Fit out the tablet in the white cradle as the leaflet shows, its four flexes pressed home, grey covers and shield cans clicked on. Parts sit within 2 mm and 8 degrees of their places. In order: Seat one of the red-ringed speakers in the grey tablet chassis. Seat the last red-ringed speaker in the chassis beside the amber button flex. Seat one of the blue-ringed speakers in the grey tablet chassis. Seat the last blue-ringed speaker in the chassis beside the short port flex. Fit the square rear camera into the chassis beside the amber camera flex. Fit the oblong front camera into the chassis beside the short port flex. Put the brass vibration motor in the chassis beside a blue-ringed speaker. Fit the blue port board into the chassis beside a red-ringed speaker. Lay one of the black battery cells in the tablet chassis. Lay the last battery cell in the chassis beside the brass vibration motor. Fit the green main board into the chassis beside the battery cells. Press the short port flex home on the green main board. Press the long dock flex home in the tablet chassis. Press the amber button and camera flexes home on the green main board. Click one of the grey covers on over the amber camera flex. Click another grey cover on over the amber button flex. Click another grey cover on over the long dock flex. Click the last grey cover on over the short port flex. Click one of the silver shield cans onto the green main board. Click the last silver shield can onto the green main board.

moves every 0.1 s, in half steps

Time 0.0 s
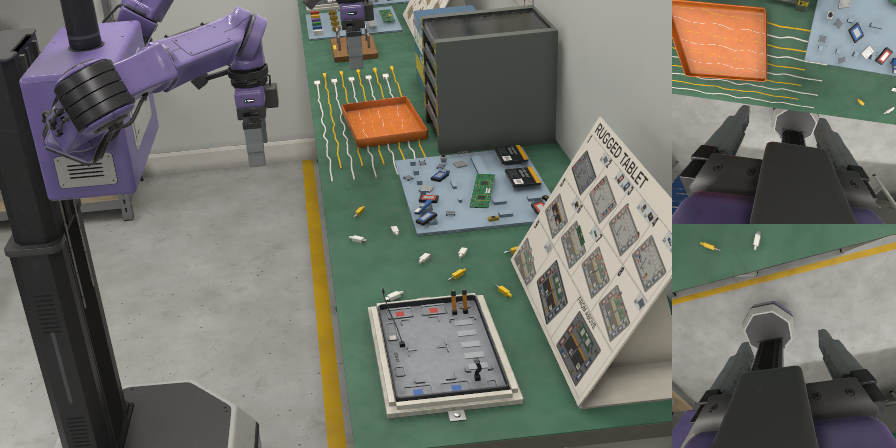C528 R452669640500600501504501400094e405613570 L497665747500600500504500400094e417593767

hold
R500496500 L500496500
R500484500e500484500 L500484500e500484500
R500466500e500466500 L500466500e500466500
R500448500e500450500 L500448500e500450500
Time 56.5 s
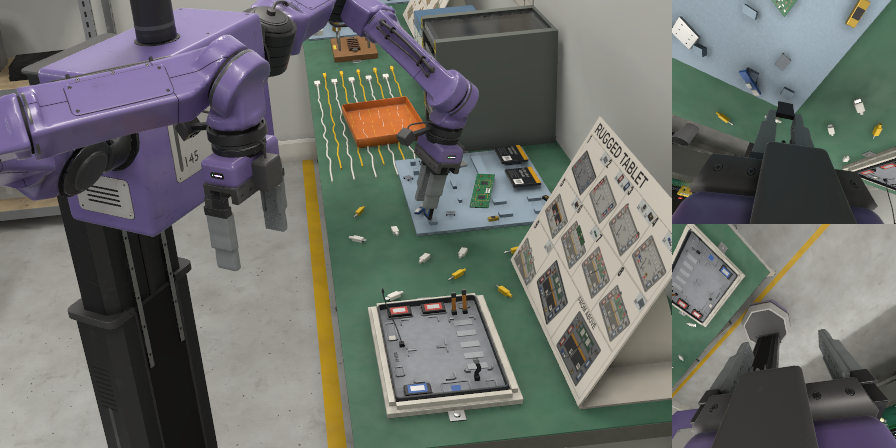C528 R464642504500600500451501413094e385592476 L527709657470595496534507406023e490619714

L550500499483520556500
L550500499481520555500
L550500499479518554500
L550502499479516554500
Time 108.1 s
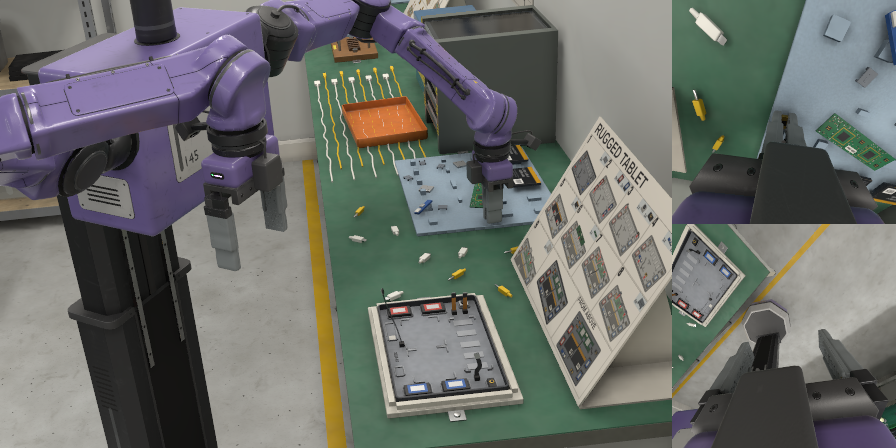C528 R464643504500600501451501413094e385592476 L559720657500600500480500598009e503626707

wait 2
L488498502
L477498503
L477498503
L486500503499500502506
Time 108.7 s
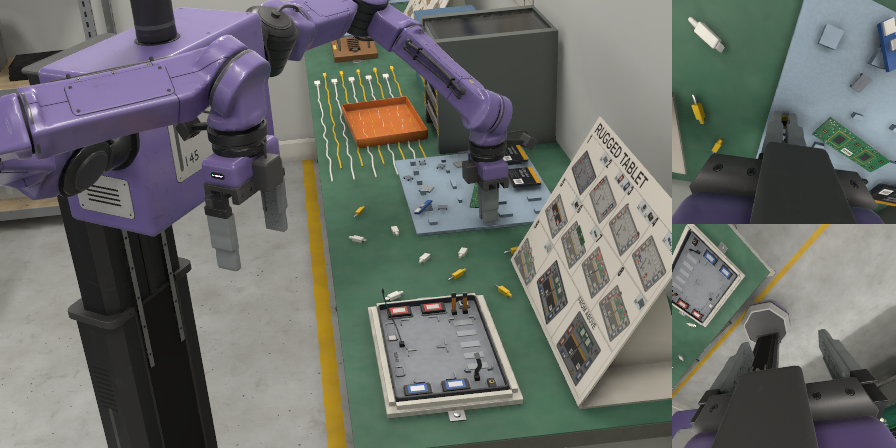C528 R464643504500600501451501413094e385592476 L556720658501600500480500598009e501625708

hold
hold
L500500500
hold
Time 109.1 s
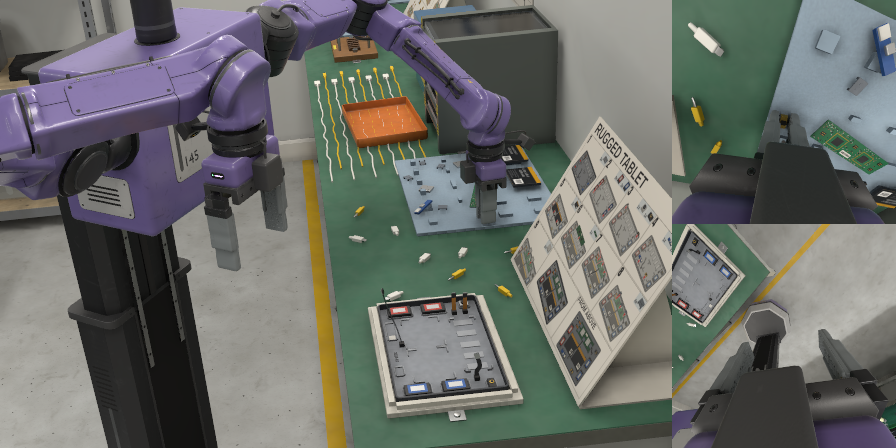C528 R464643504500600501451500413094e385592476 L555720658500600500480500598015e501625708

hold
L500478500501502498500
L500458500501498498500
L500444500500474500500
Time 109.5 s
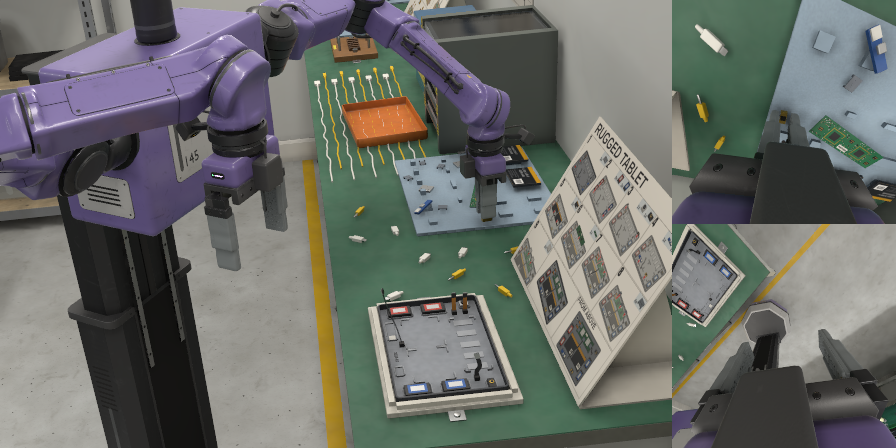C528 R464643504500600501451500413094e385592476 L555716658500600500479500598015e500624708

L501444498500444500500
L501454498500412500500
L501470498500392500515
L501486498499382502500
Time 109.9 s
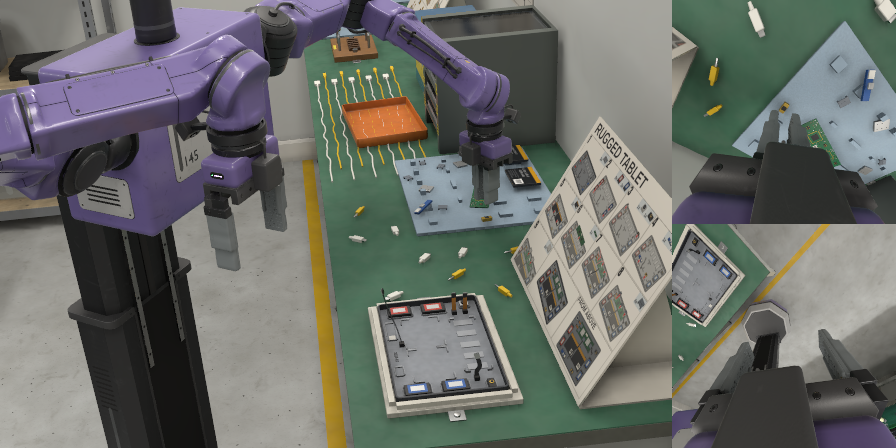C528 R464643504500600501451501413094e385592476 L556709657501600500436501577030e498622710

L501496498499380502500
L501500498499378502500
L501500498500380500500
L501502498500392500500
